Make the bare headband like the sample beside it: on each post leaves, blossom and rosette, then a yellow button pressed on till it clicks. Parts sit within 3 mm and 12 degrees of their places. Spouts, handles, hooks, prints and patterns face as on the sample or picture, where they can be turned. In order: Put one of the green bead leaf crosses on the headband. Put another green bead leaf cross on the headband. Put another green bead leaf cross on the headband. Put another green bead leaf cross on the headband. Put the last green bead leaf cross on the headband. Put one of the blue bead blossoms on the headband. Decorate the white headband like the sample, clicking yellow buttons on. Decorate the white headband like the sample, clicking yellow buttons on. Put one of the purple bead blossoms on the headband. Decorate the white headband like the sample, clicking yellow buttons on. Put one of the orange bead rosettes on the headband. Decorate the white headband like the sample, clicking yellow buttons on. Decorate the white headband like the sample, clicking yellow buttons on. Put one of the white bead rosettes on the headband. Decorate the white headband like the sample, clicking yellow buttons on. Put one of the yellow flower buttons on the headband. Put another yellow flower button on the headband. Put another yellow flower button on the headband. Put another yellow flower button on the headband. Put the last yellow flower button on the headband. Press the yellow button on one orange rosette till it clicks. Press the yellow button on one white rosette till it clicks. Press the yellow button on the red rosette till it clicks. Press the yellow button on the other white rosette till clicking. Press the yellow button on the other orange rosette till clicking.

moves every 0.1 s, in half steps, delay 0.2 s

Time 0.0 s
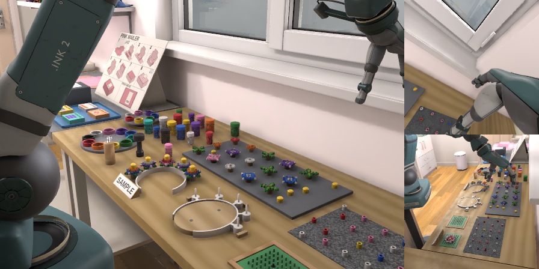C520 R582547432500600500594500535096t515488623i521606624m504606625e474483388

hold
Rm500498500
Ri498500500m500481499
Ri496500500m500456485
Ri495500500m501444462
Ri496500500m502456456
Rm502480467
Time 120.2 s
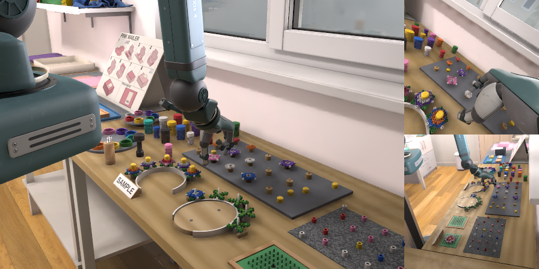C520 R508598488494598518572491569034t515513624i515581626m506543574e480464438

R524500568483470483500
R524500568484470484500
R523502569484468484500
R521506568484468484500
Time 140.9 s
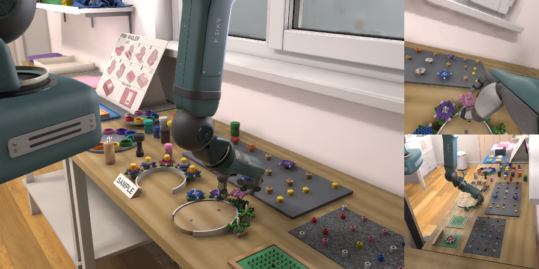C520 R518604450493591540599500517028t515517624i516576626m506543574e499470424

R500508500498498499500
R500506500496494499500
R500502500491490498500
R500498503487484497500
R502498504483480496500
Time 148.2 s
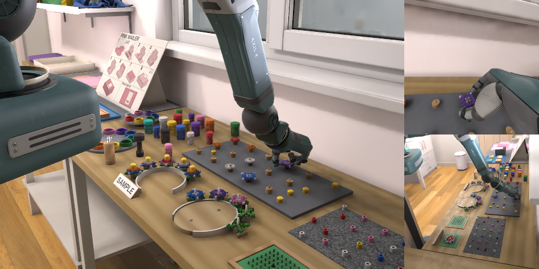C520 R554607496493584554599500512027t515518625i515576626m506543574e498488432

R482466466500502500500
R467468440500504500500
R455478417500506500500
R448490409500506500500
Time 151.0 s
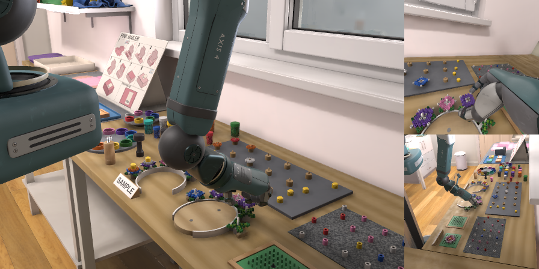C520 R521603437504584555600500493027t515518625i515576626m506543574e506474417

hold
R500502500
hold
hold
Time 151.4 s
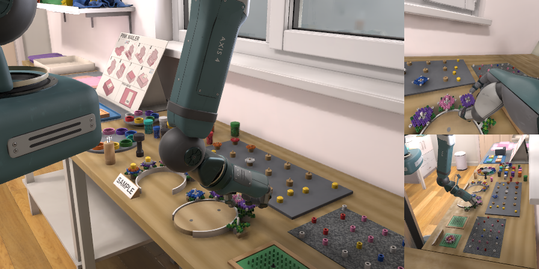C520 R521604437504584555600500493027t515518625i515576626m506543574e506476418

hold
R498504499
R500508500497498500500
R500506503492494501500
R500502503487490500500
R500498503487488500500
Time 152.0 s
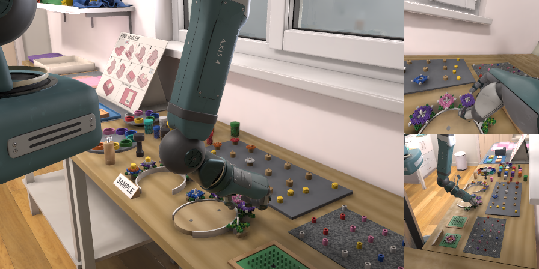C520 R521605437503584554600500494027t515518625i515576626m506543574e506476418

R502498501487490500500
hold
R500500500497498500500
hold
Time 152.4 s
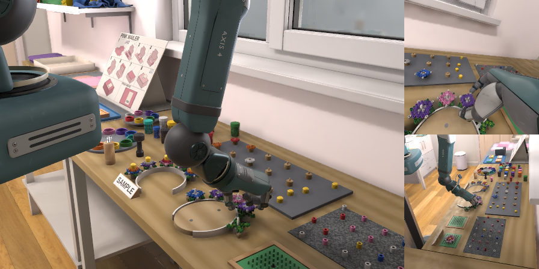C520 R521605438500589546600500501027t515518625i515576626m506543574e505474418

hold
Rt500495500i501505500
hold
Ri500504500
hold
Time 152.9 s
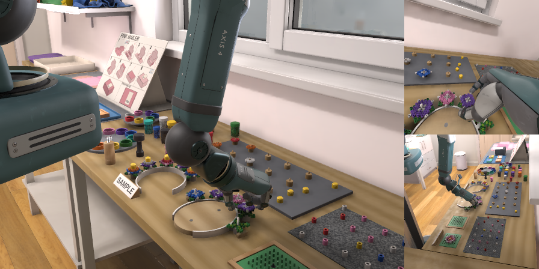C520 R521605438499589546600500502028t515517625i515577626m506543574e505473417

R500498500
R500486500
R500474503
R501468514496492499500
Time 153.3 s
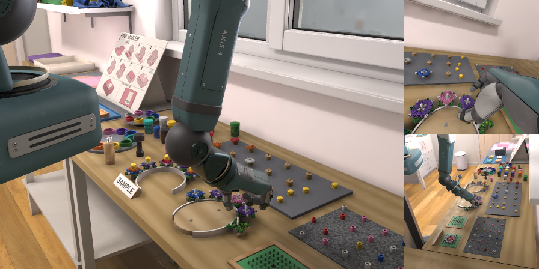C520 R521605438499589546600500502034t515513625i515581626m506543574e505473417

R505468528491484498500
R508478543487478497500
R507488553484472494500
R508494559482470493500
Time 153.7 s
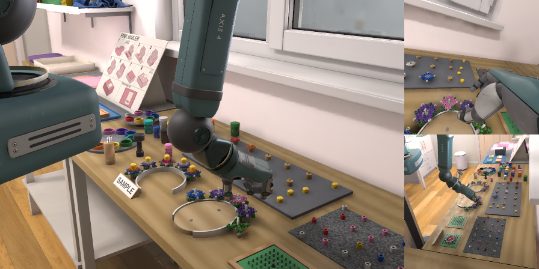C520 R521600440498590543600499507034t515513625i515581626m506543574e502466417

R508496562482470493500
R506498560484470494500
R506498560482470493500
R506500560482468493500
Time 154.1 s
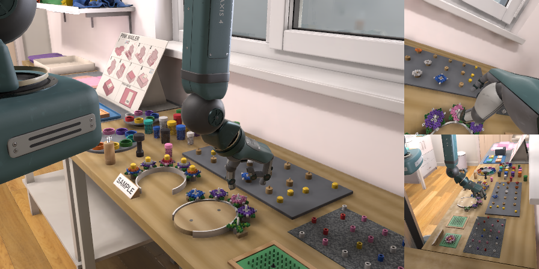C520 R523598452494595530595497530034t515513625i515581626m506543574e495462422

R507500563484468491500
R507500563485470493500
R507498563485470493500
R506504560485470493500
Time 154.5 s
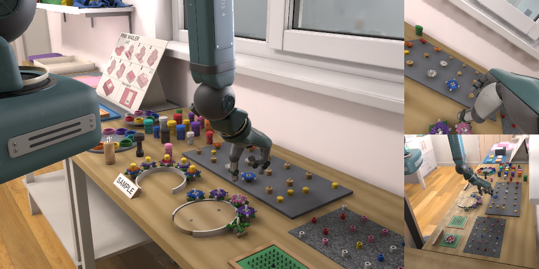C520 R525598463493598518588497548034t515513625i515581626m506543574e493462425

R505512559485472493500
R504528545490478494500
R502538528493486496500
R500538513
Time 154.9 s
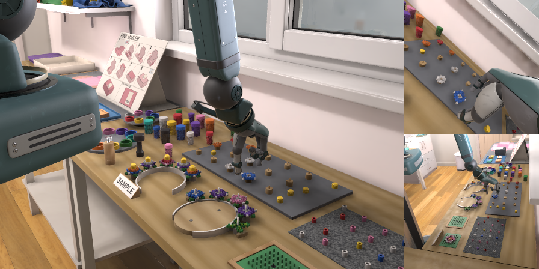C520 R526599475496600506575499566034t515513625i515581626m506543574e490464430

R499528504
R499514502501500498500
hold
hold
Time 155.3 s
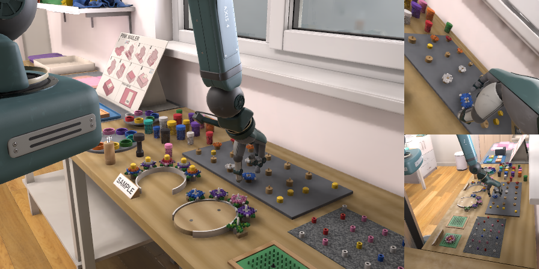C520 R527607478497600502571500570034t515513625i515581626m506543574e491471433

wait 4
Rt500504500i500498500
Ri500497500m500500498
Rt500503500i500498500m500500499
Rt500503500i500497500m500500498
Rt500501500i500499500m500500501
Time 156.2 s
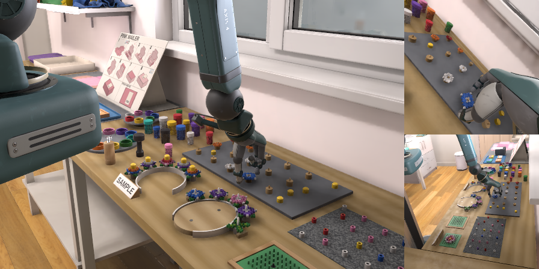C520 R526607478498600503571500570031t515515625i515579626m506544574e491471433

Ri500499500
Rt500499500
hold
hold
hold
Rt500501500i500498500
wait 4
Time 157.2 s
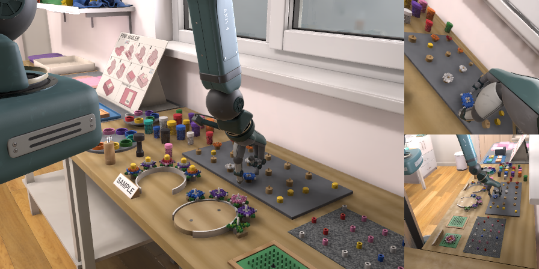C520 R526607478498600503571500570028t515517625i515576626m506543574e491471433

hold
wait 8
Rt500501500
hold
hold
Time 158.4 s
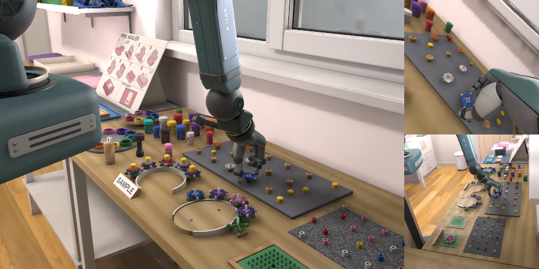C520 R526607478498600503571500570028t515517625i515576626m506543574e491471433

hold
hold
hold
R500496500
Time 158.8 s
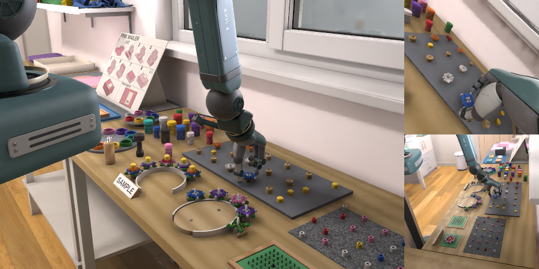C520 R526607478498600503571500570028t515517625i515576626m506544574e491471433

R500490500
R500488500
R500490500
R500494500
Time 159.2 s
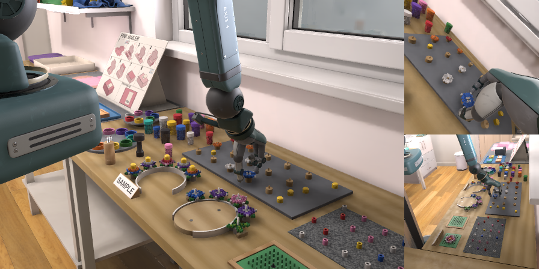C520 R526606478498600503571500570028t515517625i515576626m506543574e491470433

hold
hold
hold
R500488497
R499476489
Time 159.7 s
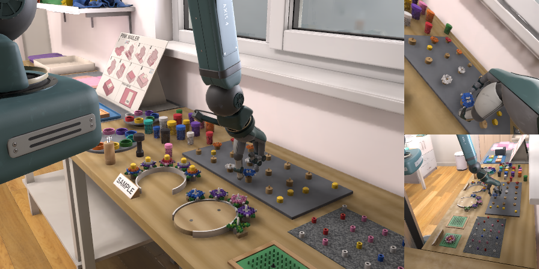C520 R526605478498600503571500570028t515517625i515576626m506543574e490469433

R494468464500504500500
R486470436500508500500
R481480414500512500500
R481492402499514502500
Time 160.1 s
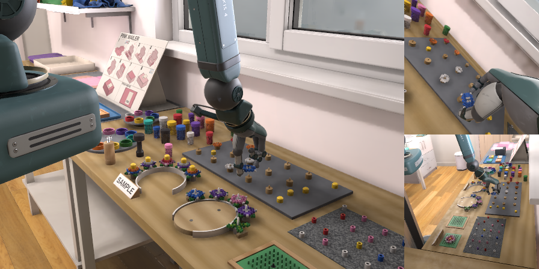C520 R526600474498600503572500569027t515517625i515576626m506543574e490465431

R480498397499514502500
R479500395500516500500
R480502394500516500500
R480502394499518502500
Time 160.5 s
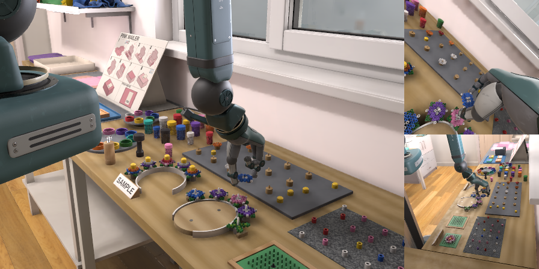C520 R521598454498600503579500562027t515517625i515576626m506543574e492459424

R482506401499518502500
R484512411500518500500
R489520436498512499500
R494524461498508499500
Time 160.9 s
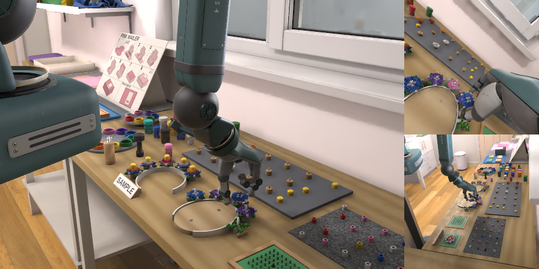C520 R517599434498600503586500551027t515517625i515576626m506543574e497458416

R500516482
R499506492499502502500
hold
hold
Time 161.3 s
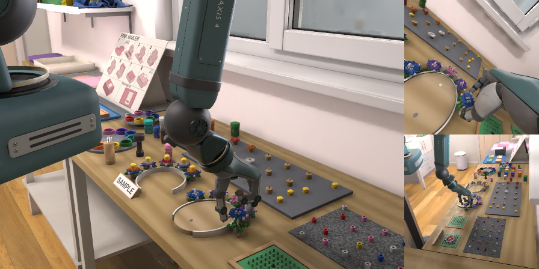C520 R516602426499600503588500547027t515517625i515576626m506543574e502462413

hold
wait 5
R502504501
R502506501
R502506501
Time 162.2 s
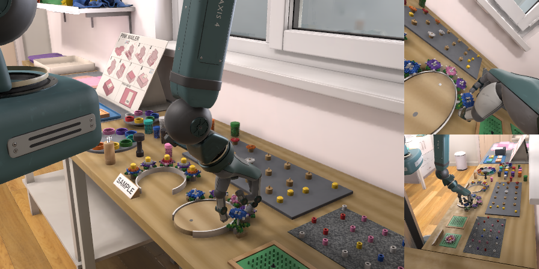C520 R516602426498600503588500547027t515517625i515576626m506543574e502462413

hold
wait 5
R500502500
R500504500
R500504500
